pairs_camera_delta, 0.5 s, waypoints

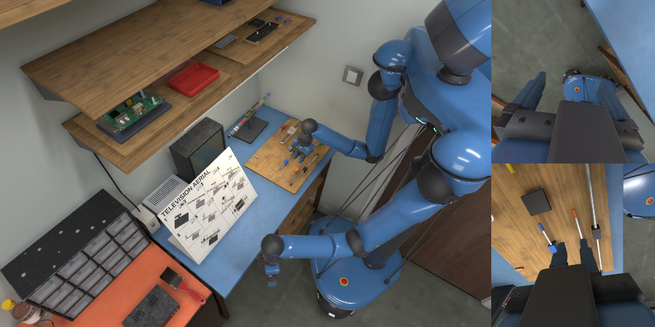R 267 -26 1451, -6 61 79, 71 58 -40, 25. L 95 408 1108, 4 63 77, -4 -77 63, 94. Base. Camera 1196, -4 -63 -77

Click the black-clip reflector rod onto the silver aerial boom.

R: position x=+33 y=+36 z=-6 rotation rx=-1.5 ry=+1.7 rz=-7.0 | L: position x=+0 y=+0 z=+0 | base forward=+0 left=+0 turn_left=+0.0
